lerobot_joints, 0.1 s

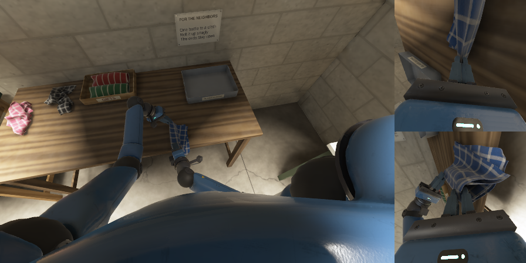R joints -55 -14 105 -50 -53 -28, 427 37 93, 86 15 -49, -48 -8 -87, 13. L joints -4 28 63 34 -89 4, 600 56 78, 0 -57 -82, 0 82 -57, 5. Torso joints 748. Base. Camera 94 -13 836, 47 -9 -88, -19 -98 0
{"right_j1.pos": -54.6, "right_j2.pos": -13.8, "right_j3.pos": 105.4, "right_j4.pos": -50.5, "right_j5.pos": -52.6, "right_j6.pos": -27.7, "right_grip.pos": 14, "left_j1.pos": -3.7, "left_j2.pos": 28.2, "left_j3.pos": 63.5, "left_j4.pos": 34.4, "left_j5.pos": -89.5, "left_j6.pos": 3.8, "left_grip.pos": 5, "t1.pos": 748.2, "forward.pos": 0.0, "left.pos": 0.0, "turn_left.pos": 0.0}

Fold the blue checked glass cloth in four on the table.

{"right_j1.pos": -55.5, "right_j2.pos": -12.3, "right_j3.pos": 101.3, "right_j4.pos": -50.8, "right_j5.pos": -50.9, "right_j6.pos": -26.3, "right_grip.pos": 9, "left_j1.pos": -1.0, "left_j2.pos": 28.5, "left_j3.pos": 58.5, "left_j4.pos": 38.8, "left_j5.pos": -87.0, "left_j6.pos": -1.1, "left_grip.pos": 5, "t1.pos": 748.2, "forward.pos": -0.1, "left.pos": 0.0, "turn_left.pos": 0.0}
